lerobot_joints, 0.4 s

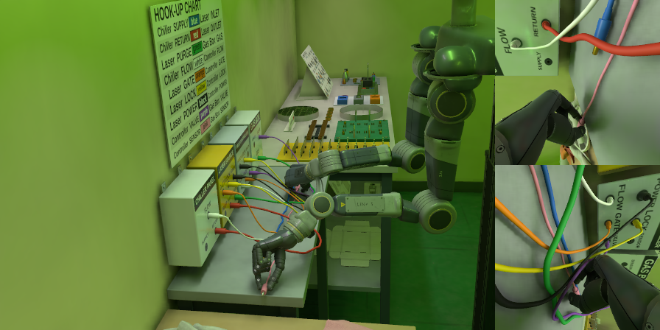R joints -8 15 -27 81 -50 -80 23, 510 -177 14, 5 -71 -70, 100 1 6, 8, tips 15 30 124, 15 64 126, 6 43 74, -10 40 66, -21 39 60. L joints -6 9 23 88 -34 -44 -20, 514 423 19, 4 71 -70, -100 1 -6, 2, tips 14 -34 125, 16 -57 126, 7 -45 63, -10 -43 56, -22 -42 51. Torso joints 648. Base. Camera 266 1499 730, 23 -91 -34, -97 -21 -8
{"right_j1.pos": -7.7, "right_j2.pos": 14.6, "right_j3.pos": -26.8, "right_j4.pos": 81.0, "right_j5.pos": -50.3, "right_j6.pos": -79.9, "right_j7.pos": 22.5, "right_grip.pos": 9, "right_thumb_x.pos": 14.9, "right_thumb_y.pos": 30.0, "right_thumb_z.pos": 124.3, "right_index_x.pos": 15.5, "right_index_y.pos": 63.5, "right_index_z.pos": 125.6, "right_middle_x.pos": 5.8, "right_middle_y.pos": 43.1, "right_middle_z.pos": 74.1, "right_ring_x.pos": -9.7, "right_ring_y.pos": 40.2, "right_ring_z.pos": 66.0, "right_little_x.pos": -21.1, "right_little_y.pos": 38.8, "right_little_z.pos": 59.7, "left_j1.pos": -6.3, "left_j2.pos": 8.7, "left_j3.pos": 23.3, "left_j4.pos": 87.9, "left_j5.pos": -33.8, "left_j6.pos": -44.2, "left_j7.pos": -20.3, "left_grip.pos": 2, "left_thumb_x.pos": 13.6, "left_thumb_y.pos": -34.0, "left_thumb_z.pos": 124.5, "left_index_x.pos": 15.7, "left_index_y.pos": -57.3, "left_index_z.pos": 126.3, "left_middle_x.pos": 6.5, "left_middle_y.pos": -45.0, "left_middle_z.pos": 62.7, "left_ring_x.pos": -10.0, "left_ring_y.pos": -43.2, "left_ring_z.pos": 55.6, "left_little_x.pos": -21.8, "left_little_y.pos": -41.6, "left_little_z.pos": 50.8, "t1.pos": 647.7, "forward.pos": 0.0, "left.pos": 0.0, "turn_left.pos": 0.0}

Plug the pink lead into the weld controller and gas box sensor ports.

{"right_j1.pos": -5.2, "right_j2.pos": 13.3, "right_j3.pos": -25.6, "right_j4.pos": 82.0, "right_j5.pos": -50.4, "right_j6.pos": -76.9, "right_j7.pos": 20.6, "right_grip.pos": 9, "right_thumb_x.pos": 15.4, "right_thumb_y.pos": 30.3, "right_thumb_z.pos": 124.4, "right_index_x.pos": 16.0, "right_index_y.pos": 63.3, "right_index_z.pos": 125.5, "right_middle_x.pos": 5.7, "right_middle_y.pos": 43.2, "right_middle_z.pos": 74.3, "right_ring_x.pos": -9.8, "right_ring_y.pos": 40.3, "right_ring_z.pos": 65.4, "right_little_x.pos": -20.9, "right_little_y.pos": 38.7, "right_little_z.pos": 59.7, "left_j1.pos": -6.3, "left_j2.pos": 8.8, "left_j3.pos": 23.2, "left_j4.pos": 87.8, "left_j5.pos": -33.8, "left_j6.pos": -44.2, "left_j7.pos": -20.3, "left_grip.pos": 0, "left_thumb_x.pos": 15.6, "left_thumb_y.pos": -47.4, "left_thumb_z.pos": 120.4, "left_index_x.pos": 17.9, "left_index_y.pos": -44.0, "left_index_z.pos": 121.0, "left_middle_x.pos": 6.5, "left_middle_y.pos": -45.0, "left_middle_z.pos": 62.7, "left_ring_x.pos": -10.2, "left_ring_y.pos": -43.5, "left_ring_z.pos": 55.4, "left_little_x.pos": -21.4, "left_little_y.pos": -41.6, "left_little_z.pos": 50.8, "t1.pos": 647.7, "forward.pos": 0.1, "left.pos": 0.1, "turn_left.pos": 0.0}
